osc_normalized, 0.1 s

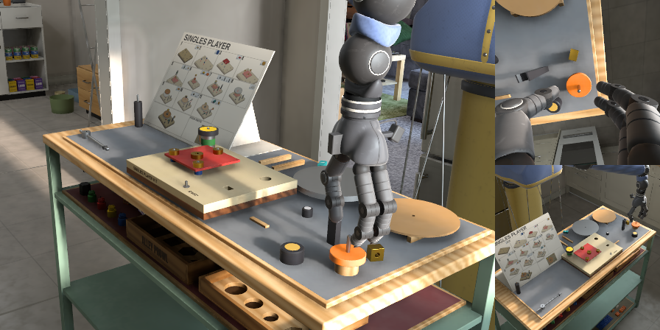R 823 232 96, 0 0 -100, 26 97 0, 64, tips 0 -44 177, 15 43 178, -15 43 178. Base. Camera 1512 809 500, -60 -73 -33, -78 62 3

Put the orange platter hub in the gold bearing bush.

[0.005, -0.003, -0.084, 0.000, 0.000, 0.000, 0.15, 0.000, 0.000, 0.000, 0.000, 0.000, 0.000, 0.000, 0.000, 0.000, 0.000, 0.000, 0.000]
